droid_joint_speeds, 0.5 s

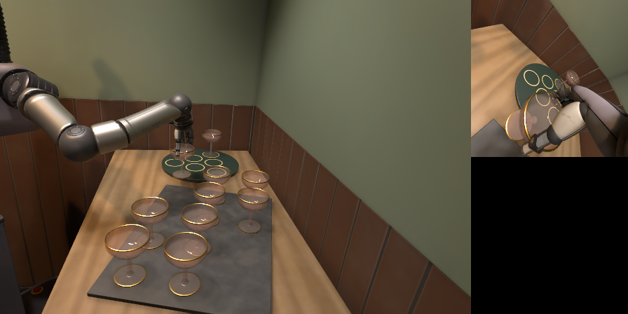R joints 149 109 46 99 -82 -77 -37, 402 -424 142, -2 1 -100, 85 53 -1, 81, tips 13 -13 102, 18 89 104, 4 84 105, -10 80 102. Torso joints 827. Base. Camera -300 -1131 525, 77 52 -37, 59 -80 8

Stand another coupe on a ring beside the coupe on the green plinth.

[-0.73, -1.24, -0.14, -0.59, 1.25, 0.66, -0.61, 0.11, 0.000, 0.000, 0.000, 0.000, 0.000, 0.000, 0.000, 0.000, 0.000, 0.000, 0.000, 0.000, 0.000, 0.000, 0.000, 0.000]
